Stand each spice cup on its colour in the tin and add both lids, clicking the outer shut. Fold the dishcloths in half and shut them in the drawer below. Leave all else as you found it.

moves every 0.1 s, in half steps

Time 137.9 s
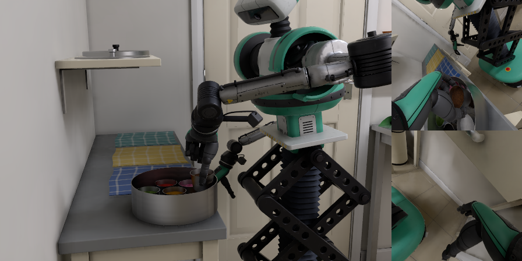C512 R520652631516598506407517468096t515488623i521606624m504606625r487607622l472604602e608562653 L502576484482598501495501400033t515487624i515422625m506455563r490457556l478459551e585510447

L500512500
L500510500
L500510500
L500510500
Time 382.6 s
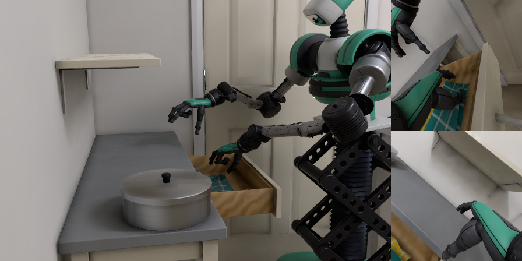C512 R487576627456588481420452465096t515488623i524606624m506606625r490540566l479539560e580569709 L526614611482597518568525432058t519455622i522387620m504377622r490460566l479461560e598551519

hold
R500500500
hold
L500500500
L502502500
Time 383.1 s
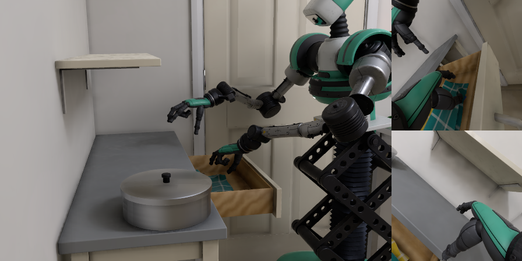C512 R487576627455587481420451465096t515488623i524606624m506606625r490540566l479539560e579569709 L526614611482597518568525432058t519455622i522387620m504377622r490460566l479461560e598552519

L504506498
L504508496
L502510496502502500500
L502510498
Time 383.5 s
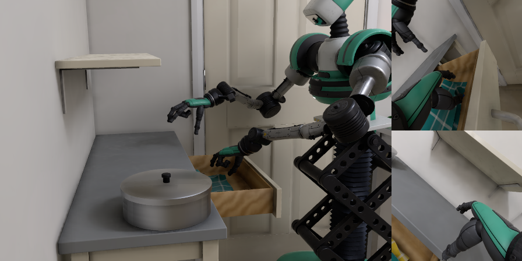C512 R487576627455587481420451465096t515488623i524606624m506606625r490540566l479539560e579569709 L527616611482597519568526431058t519455622i522387620m504377622r490460566l479461560e599552519

L502508496
L502506498
L500504498502500502500
L498502500502498504500
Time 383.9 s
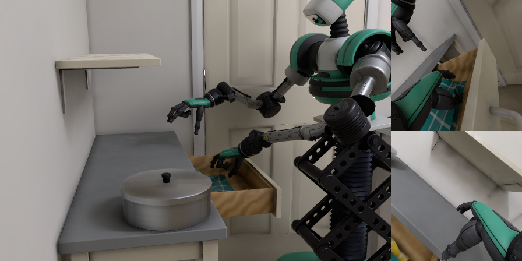C512 R487576627455587481420451465096t515488623i524606624m506606625r490540566l479539560e579569709 L527618610481596519568527432058t519455622i522387620m504377622r490460566l479461560e599552519

L494502498502496504500
L492500500504496504500
L490500500504496504500
L490500500504498504500
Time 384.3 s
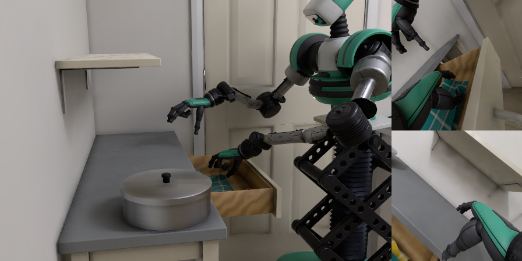C512 R487576627455587481420451465096t515488623i524606624m506606625r490540566l479539560e579569709 L525618610478595521569531434058t519455622i522387620m504377622r490460566l479461560e601555519

L490500500504498504500
L492498500504498504500
L492496500504498504500
L492494500504498506500
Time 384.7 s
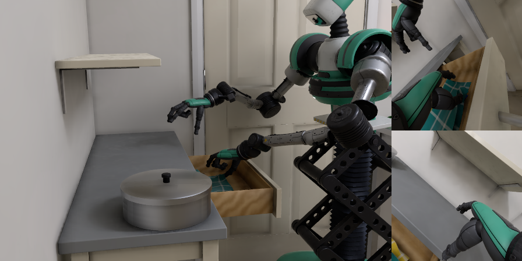C512 R487576627455587481420451465096t515488623i524606624m506606625r490540566l479539560e579569709 L523617610475594524569535436058t519455622i522387620m504377622r490460566l479461560e602556520

L492496502504498506500
L494496502
L494494502504500504500
L494492502504500504500
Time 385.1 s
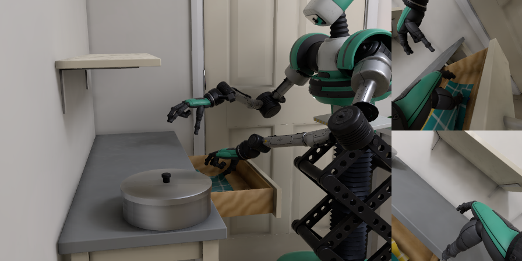C512 R487576627455587481420451465096t515488623i524606624m506606625r490540566l479539560e579569709 L521616611472592526568539438058t519455622i522387620m504377622r490460566l479461560e603558520

L496492504504500504500
L496490504
L498490504502500502500
L498488504502500504500
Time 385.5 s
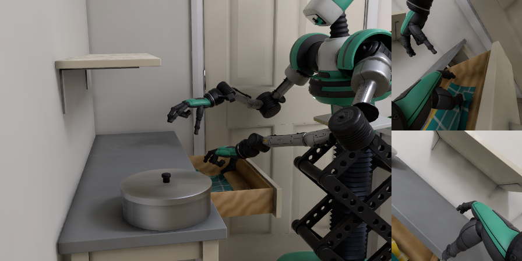C512 R487576627455587481420451465096t515488623i524606624m506606625r490540566l479539560e579569709 L521614611470591528567541438058t519455622i522387620m504377622r490460566l479461560e603558520

L498492504
L498492502502500502500
hold
L500498500
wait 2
Lt501500500
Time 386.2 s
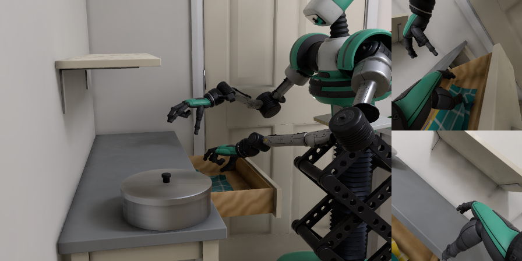C512 R487576627455587481420451465096t515488623i524606624m506606625r490540566l479539560e579569709 L520613612469590529567543439058t519455622i522387620m504377622r490460566l479461560e604559520

Lt515494498i501494497m500497499r500500501
Lt535480488i502483490m500488495r500501517l501503506
Lt541466474i503479486m500482491r496473549l496491532
Lt528457463i503480484m501479487r492420545l486454543
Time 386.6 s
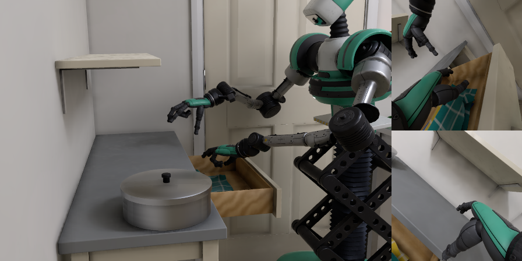C512 R487576627455587481420451465096t515488623i524606624m506606625r490540566l479539560e579569709 L520613612469591529567543439050t560431606i525369609m504362615r488450604l480459581e604559521

Lt506460461i502488489m501485488r493401514l479421520
Lt495475475i501492492m501490491l484431497
Lt494489490m500494494l491466487
Lt497500501i496510510m499507506r500497497l499492494
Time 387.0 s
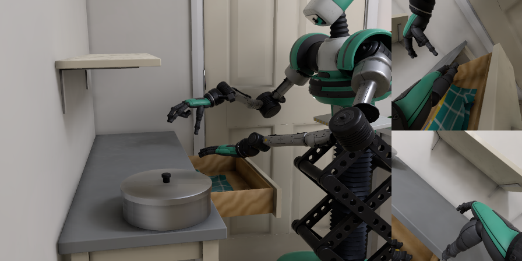C512 R487576627455587481420451465096t515488623i524606624m506606625r490540566l479539560e579569709 L520613612469590529567543439030t561398575i526359599m505348604r483361604l458384592e604559521

Lt495515511i491541527m499552522r501524512l501509506
Lt486530514i492574527m500594502r504574509l509543512
Lt475542507i495577514m502590466r507592473l517572490
Lt469543497i499549501m503553450r506567449l516563464
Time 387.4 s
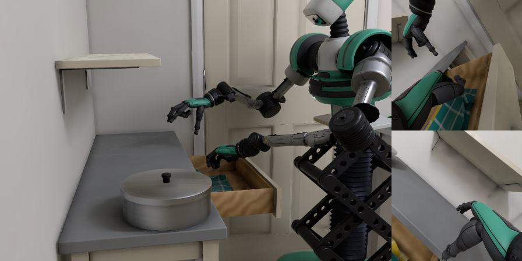C512 R487576627455587481420451465096t515488623i524606624m506606625r490540566l479539560e579569709 L520613612469591529567543439000t545425589i516427629m504441608r487435611l461432602e604559521

Lt478527494i501521497m502516467r503525459l517529458
Lt488513495i500504499l506505477
Lt496504496i500504499m500501496r500500494l501501492
Lt498503497l500500497
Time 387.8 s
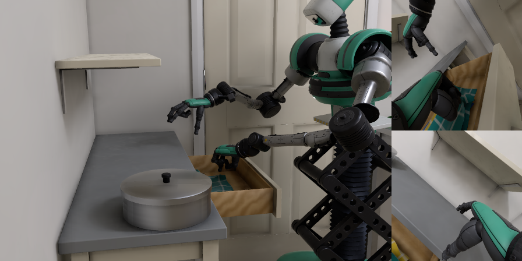C512 R487576627455587481420451465096t515488623i524606624m506606625r490540566l479539560e579569709 L520613612469590529567543439000t523454582i517448626m506457575r490460568l478462561e604559520

L498500506498500498500i500504499m500500499
L496498510496500496500t498501498i501503499
L495498512496500496500
L494500510496498496500
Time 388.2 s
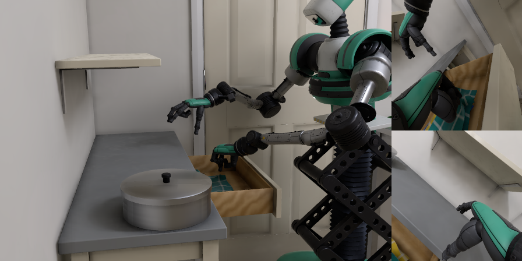C512 R487576627455587481420451465096t515488623i524606624m506606625r490540566l479539560e579569709 L519613614471592527568540438000t521455580i518452624m506457574r490460566l478461560e602558522

L494500510496498494500e480492509
L496500508496500496500e480488505
L498500506496500496500e486492505
L500504504
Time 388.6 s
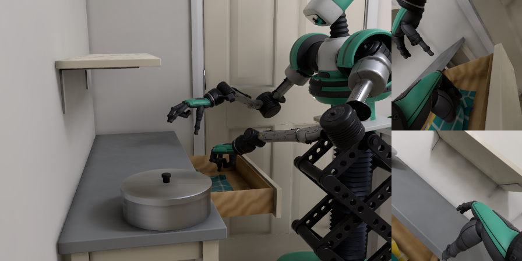C512 R487576627455587481420451465096t515488623i524606624m506606625r490540566l479539560e579569709 L519613615474594524569535437000t521455580i518452625m506457574r490460566l478461560e598557523

L500502502
L500506500
L500506502
L500508502498500500500
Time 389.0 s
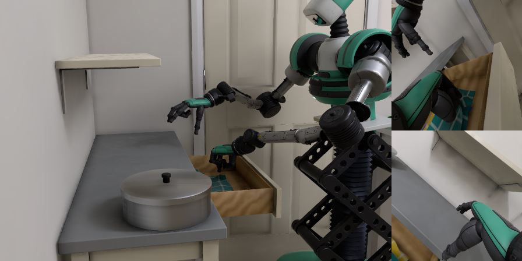C512 R487576627455587481420451465096t515488623i524606624m506606625r490540566l479539560e579569709 L519615616474594524569535437000t521455580i518452625m506457574r490460566l478461560e598557524

L500508500
L500510500
L500510500500500498500
L500510500
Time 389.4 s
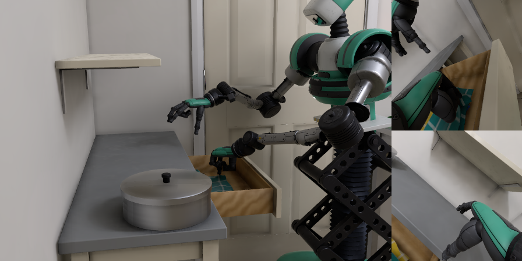C512 R487576627455587481420451465096t515488623i524606624m506606625r490540566l479539560e579569709 L519617616474594523570534437000t521455580i518452625m506457574r490460566l478461560e598558525

L500506500
hold
L500500500
L500500500
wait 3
L502502500
L502502502
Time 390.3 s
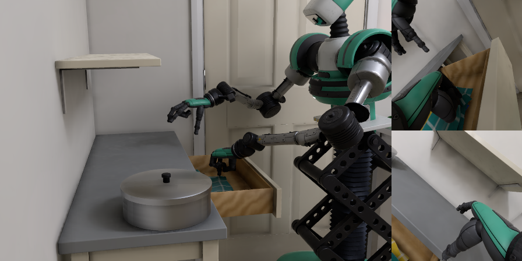C512 R487576627455587481420451465096t515488623i524606624m506606625r490540566l479539560e579569709 L519618616475594523570534437000t521455580i518452625m506457574r490460566l478461560e598558525

L502504502
hold
L502502502500502500500
L502500504
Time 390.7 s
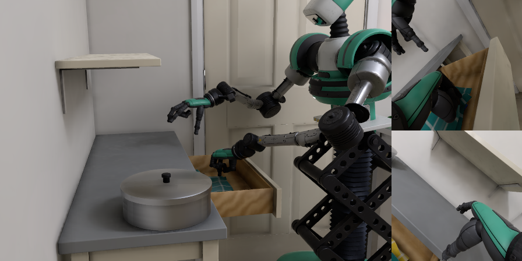C512 R487576627455587481420451465096t515488623i524606624m506606625r490540566l479539560e579569709 L519619616475594523570534437000t521455580i518452625m506457574r490460566l478461560e598559525

L502500506
L502500506
L500500506
L500500506
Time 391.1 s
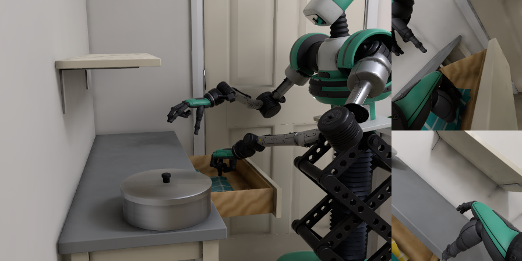C512 R487576627455587481420451465096t515488623i524606624m506606625r490540566l479539560e579569709 L519619617475594523569534436000t521455580i518452625m506457574r490460566l478461560e598559526

hold
L502498502
hold
hold
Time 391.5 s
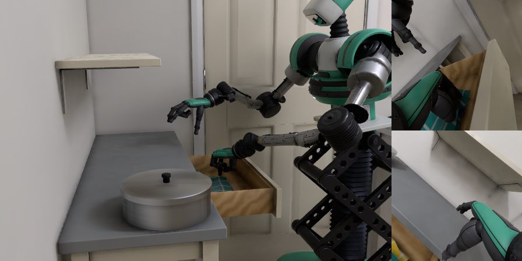C512 R487576627455587481420451465096t515488623i524606624m506606625r490540566l479539560e579569709 L520619618475594523569534436000t521455580i518452625m506457574r490460566l478461560e598559526

L500500500
hold
L500500502
L498500506
L498500508
L496500510
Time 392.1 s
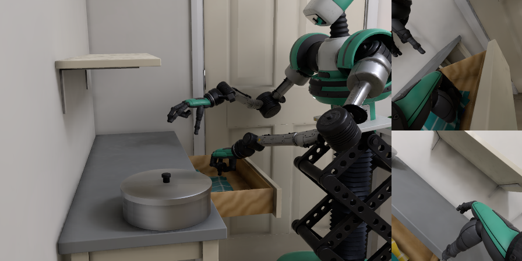C512 R487576627455587481420451465096t515488623i524606624m506606625r490540566l479539560e579569709 L519619619475594523569534436000t521455580i518452625m506457574r490460566l478461560e597560527

L496500510500498500500
L496500508
L498500506
L498498504
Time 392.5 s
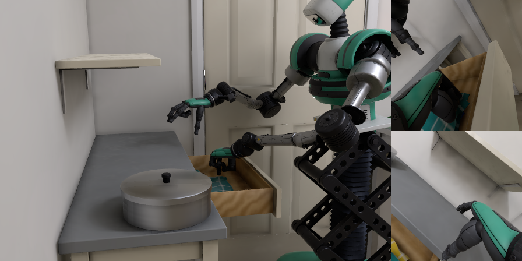C512 R487576627455587481420451465096t515488623i524606624m506606625r490540566l479539560e579569709 L519619621475594523570534437000t521455580i518452625m506457574r490460566l478461560e597561529

L500494502
L500490502
L500488502
L498486502
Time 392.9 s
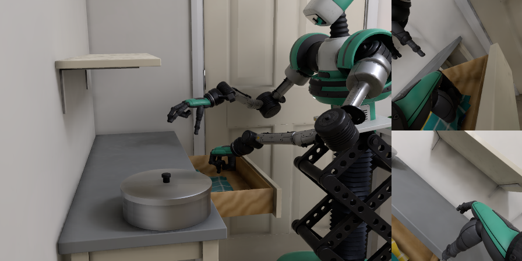C512 R487576627455587481420451465096t515488623i524606624m506606625r490540566l479539560e579569709 L518617621475594523570534437000t521455580i518452625m506457574r490460566l478461560e596560529

L498486500
L500490500
hold
hold
L500498498
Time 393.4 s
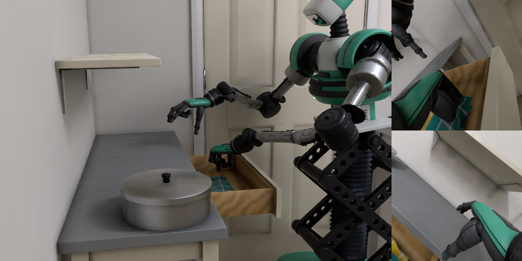C512 R487576627455587481420451465096t515488623i524606624m506606625r490540566l479539560e579569709 L518615621475594523570534437000t521455580i518452625m506457574r490460566l478461560e596560528

L500488494500498504500
L502474488502496506500
L503462478506496508500
L505452470508494508500
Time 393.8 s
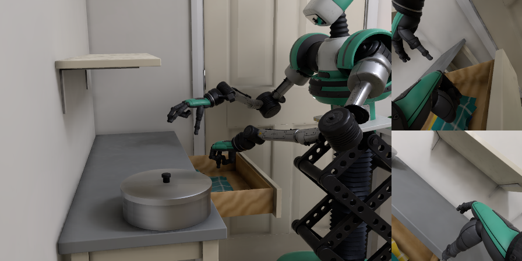C512 R487576627455587481420451465096t515488623i524606624m506606625r490540566l479539560e579569709 L518612619472593524570537439000t521455580i518452625m506457574r490460566l478461560e599560525

L504452462508494510500
L504458458508492510500
L506462454509490514500
L512466449511486516500
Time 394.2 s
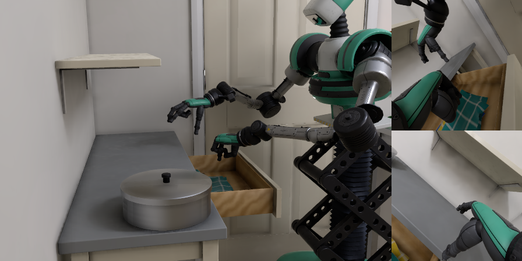C512 R487576627455587481420451465096t515488623i524606624m506606625r490540566l479539560e579569709 L519601610462588528570547446000t521455580i518452625m506457574r490460566l478461560e608559519

L522470445511484516500
L529474439511484516500
L535476434509484518500
L539478428509484518500e603506484
